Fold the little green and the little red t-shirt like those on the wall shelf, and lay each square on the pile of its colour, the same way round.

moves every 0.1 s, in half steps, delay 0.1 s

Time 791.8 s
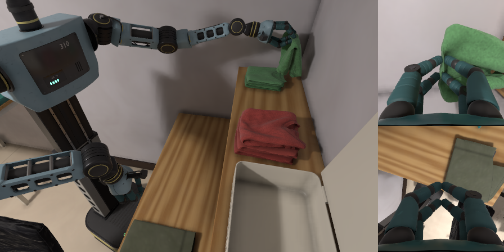C542 R449649341518597517504516401000t519495630i519508630m481507630r481494630e368579306 L600577468596512475488599503000t519512630i519496631m481492632r481507632e471582488

L479522504
L471518507499500502500
L465518506501500503500
Rr500504498 L462516507501500503500
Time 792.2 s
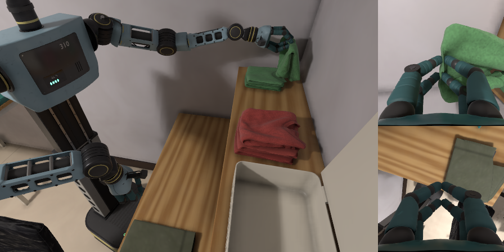C542 R449649341518597517504517401000t519495630i519508631m481507630r481494630e368579306 L597582469596513476487599503000t519512630i519496631m481492632r481507632e468587492

L462516507501500503500
L460518507500500504500
L459520508502500505500
Rr500504499 L457522510501500507500e473518536
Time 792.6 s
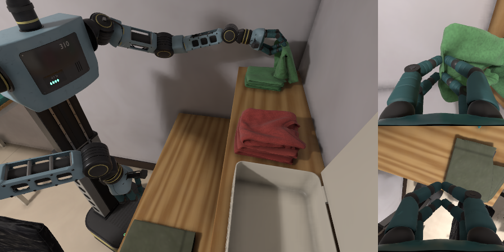C542 R449649341518597517504517401000t519495630i519508631m481507630r481494630e368579306 L592585470596515476485599503000t519512630i519496631m481492632r481507632e464592497

L457522510503500508500e473516536
L457522510503500508500
L459522508503500508500
L464522508503500508500
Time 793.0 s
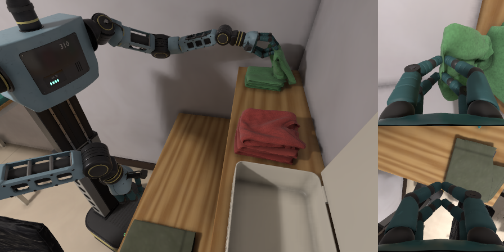C542 R449649341518597517504517401000t519495630i519508631m481507630r481494631e368579306 L585589472595520476481598505000t519512630i519496631m481492632r481507632e459595504

L467522505501502507500
L469520506501502507500
L479514504
Rr500503498 L487506501501500503500
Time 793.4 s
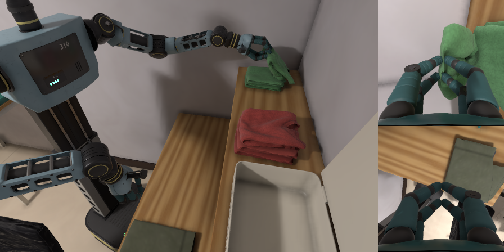C542 R449649341518597517504517401000t519495630i519508631m481507630r481494631e368579306 L580593473594524476476597506000t519512630i519496631m481492632r481507632e456596508

hold
hold
hold
L496498500
